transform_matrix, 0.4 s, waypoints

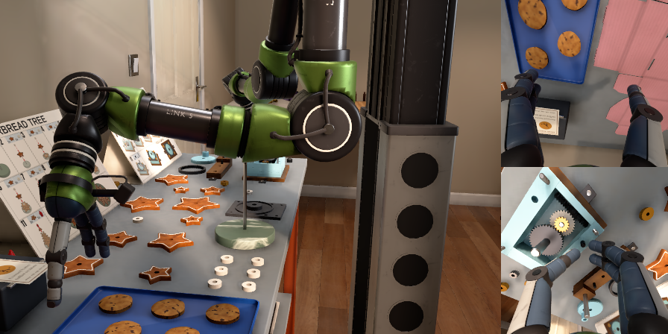R 187 -689 938, 3 9 -100, 74 67 8, 12, tips 0 -15 145, 12 14 146, -12 14 146. L 409 310 983, 0 0 -100, 5 100 0, 126, tips 0 75 145, 12 -74 147, -12 -74 147. Base. Camera 151 960 1302, 2 -97 -25, -100 -2 1
right matrix: -0.673 0.739 0.029 0.187 0.738 0.668 0.091 -0.689 0.048 0.083 -0.995 0.938; gripper: 0.012; thumb: 0.000 -0.015 0.145; index: 0.012 0.014 0.146; middle: -0.012 0.014 0.146
left matrix: -0.999 0.054 -0.003 0.409 0.054 0.999 0.000 0.310 0.003 0.000 -1.000 0.983; gripper: 0.126; thumb: 0.000 0.075 0.145; index: 0.012 -0.074 0.147; middle: -0.012 -0.074 0.147
base: 0.000 0.000 0.000

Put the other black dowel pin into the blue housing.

right matrix: -0.673 0.739 0.029 0.187 0.738 0.668 0.093 -0.688 0.049 0.084 -0.995 1.020; index: 0.012 0.015 0.146; middle: -0.012 0.013 0.146
left matrix: -0.999 0.054 -0.003 0.409 0.054 0.999 0.000 0.310 0.003 -0.001 -1.000 0.983
base: -0.001 -0.001 0.000
